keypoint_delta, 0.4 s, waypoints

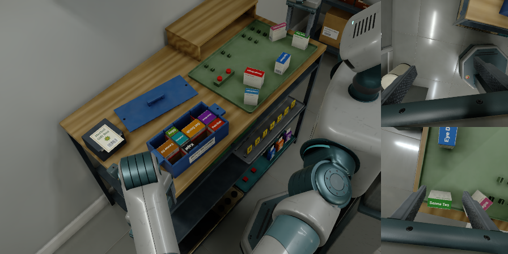R 402 964 1251, -1 100 -2, -80 0 60, 81. L -139 815 324, 0 100 0, 39 0 92, 128. Base. Camera 1087, -6 79 61, 100 8 0

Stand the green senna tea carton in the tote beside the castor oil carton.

R535527535503499502502499500 B500500500
